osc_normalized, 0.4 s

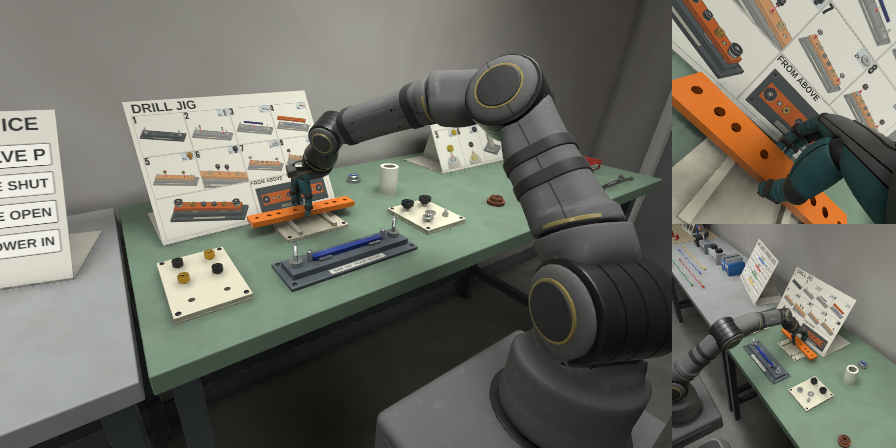R 638 44 37, 0 1 -100, 100 -5 0, 34, tips 12 14 105, 20 60 105, 6 60 105. Base. Camera -49 383 369, 76 -48 -44, -53 -85 0

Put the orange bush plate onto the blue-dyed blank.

[-0.108, -0.002, 0.272, -0.002, 0.002, 0.019, 0.52, 0.000, 0.000, 0.000, 0.000, 0.000, 0.000, 0.000, 0.000, 0.000, 0.000, 0.000, 0.000]
